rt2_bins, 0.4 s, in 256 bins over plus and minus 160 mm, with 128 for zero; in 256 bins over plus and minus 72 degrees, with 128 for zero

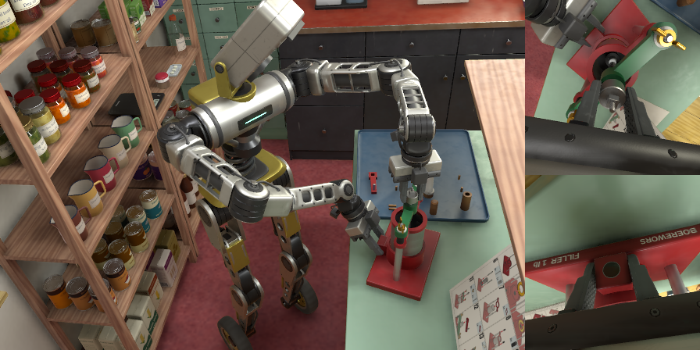R 484 120 919, 51 26 -82, -45 89 0, 39. L 544 151 1132, 0 0 -100, 52 86 0, 30. Base. Camera 1108 -613 2031, -65 39 -65, 60 79 -11

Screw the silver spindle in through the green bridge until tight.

0 128 128 128 128 128 128 192 128 128 129 128 128 128 163 128 128 128
